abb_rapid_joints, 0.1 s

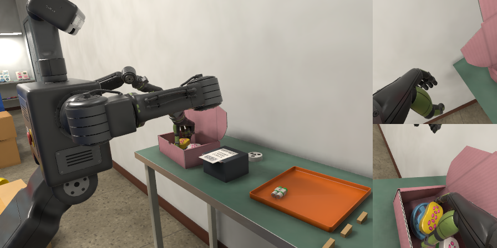R joints 93 4 -105 87 60 -55 63, 499 127 44, 0 -1 -100, 83 55 0, 96, tips 15 -9 124, 24 102 126, 6 103 125, -10 40 62, -22 39 56. L joints 65 71 -51 107 59 -68 37, 541 373 166, 18 1 -98, -98 -6 -18, 50, tips 15 -15 124, 21 -79 125, 4 -80 125, -12 -80 122, -27 -82 109. Torso joints 320. Base. Camera -125 -833 435, 54 80 -26, 81 -58 -8
T_ROB_R: MoveAbsJ [93.1,4.2,-104.6,87.0,59.9,-54.6,63.3], vmax, fine, tool0;
T_ROB_R: g_MoveTo 96.0;
T_ROB_R: Set_thumb [15.5,-9.3,124.0];
T_ROB_R: Set_index [23.8,101.7,125.7];
T_ROB_R: Set_middle [6.4,102.8,125.5];
T_ROB_R: Set_ring [-10.0,40.1,61.7];
T_ROB_R: Set_little [-21.6,39.1,55.7];
T_ROB_L: MoveAbsJ [65.1,70.9,-51.4,106.8,58.7,-67.6,37.5], vmax, fine, tool0;
T_ROB_L: g_MoveTo 49.8;
T_ROB_L: Set_thumb [15.0,-14.7,124.2];
T_ROB_L: Set_index [21.0,-78.9,125.4];
T_ROB_L: Set_middle [4.1,-79.9,124.9];
T_ROB_L: Set_ring [-12.4,-80.2,121.6];
T_ROB_L: Set_little [-27.3,-81.9,109.2];
Set_torso [320.2];
Set_base [0.0,0.0,0.0];

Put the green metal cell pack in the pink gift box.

T_ROB_R: g_MoveTo 95.4;
T_ROB_R: Set_thumb [15.5,-8.3,123.9];
T_ROB_R: Set_index [23.8,102.7,125.7];
T_ROB_R: Set_middle [6.4,102.6,125.5];
T_ROB_R: Set_ring [-10.0,40.1,63.7];
T_ROB_R: Set_little [-21.1,39.1,58.1];
T_ROB_L: g_MoveTo 49.5;
T_ROB_L: Set_thumb [15.2,-14.7,124.1];
T_ROB_L: Set_index [21.0,-78.8,125.1];
T_ROB_L: Set_middle [4.1,-79.7,124.8];
T_ROB_L: Set_little [-27.1,-82.4,109.1];
